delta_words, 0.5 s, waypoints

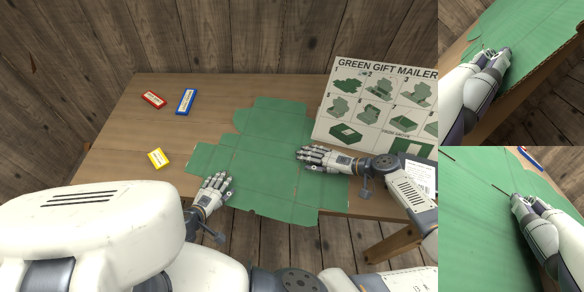R 294 778 437, -27 94 21, -77 -34 53, 29, tips 55 104 74, 31 143 97, 9 153 102, -18 148 95, -40 123 85. L -78 778 330, 13 95 27, -43 30 -85, 32, tips 55 -104 74, 28 -146 93, -3 -156 98, -18 -147 94, -40 -123 85. Base. Camera 1533, -8 80 60, 100 10 0

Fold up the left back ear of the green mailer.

R right 7 down 15 near 3 tipnear 3 tipright 2 close 15t500500500i493497505m498474521r500500499l500499501 L right 5 down 10 near 12 tipnear 3 tipleft 2 close 16t500499500i499504505m508526523r502506507l500500500 B500500500
